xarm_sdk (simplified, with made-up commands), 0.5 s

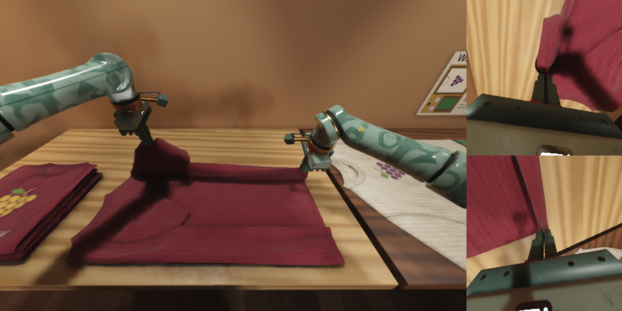R 674 -241 78, 35 0 -94, 94 1 35, 5. L 688 269 178, 25 0 -97, -97 0 -25, 4. Base. Head 0 36. Camera 212 0 461, 81 0 -58, 0 -100 0
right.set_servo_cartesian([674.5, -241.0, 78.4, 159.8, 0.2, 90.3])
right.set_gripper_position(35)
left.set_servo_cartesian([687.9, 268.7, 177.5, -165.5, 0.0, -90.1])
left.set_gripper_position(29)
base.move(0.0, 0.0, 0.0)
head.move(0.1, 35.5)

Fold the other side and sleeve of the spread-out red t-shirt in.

right.set_servo_cartesian([644.4, -240.9, 72.8, 152.3, 0.2, 90.5])
right.set_gripper_position(0)
left.set_servo_cartesian([630.3, 270.4, 156.2, -160.2, 0.2, -90.0])
left.set_gripper_position(24)
base.move(-0.1, 0.0, 0.0)
